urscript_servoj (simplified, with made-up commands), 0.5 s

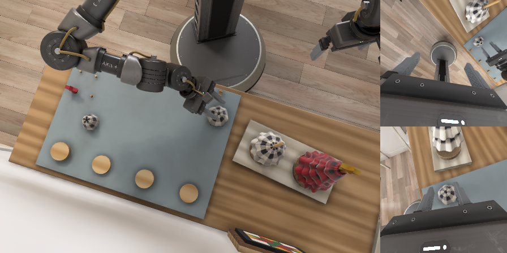R joints 60 59 -83 128 -34 -28 -97, 468 -184 120, 44 55 -71, 78 -62 0, 48. L joints 154 4 -138 111 -30 47 -166, 446 100 409, 0 0 -100, 0 -100 0, 110. Torso joints 811. Base. Camera 667 -325 1182, -15 4 -99, 23 97 0
right: servoj([1.0423, 1.0213, -1.4466, 2.2328, -0.5989, -0.4805, -1.6960])
right: rq_move(144)
left: servoj([2.6817, 0.0774, -2.4168, 1.9456, -0.5272, 0.8138, -2.8903])
left: rq_move(0)
set_torso([0.811])
set_base([0.000, 0.000, 0.0000])

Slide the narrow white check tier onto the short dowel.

right: servoj([1.0090, 1.0546, -1.4484, 2.2506, -0.5650, -0.4792, -1.7344])
left: servoj([2.6830, 0.0763, -2.4153, 1.9468, -0.5275, 0.8135, -2.8883])
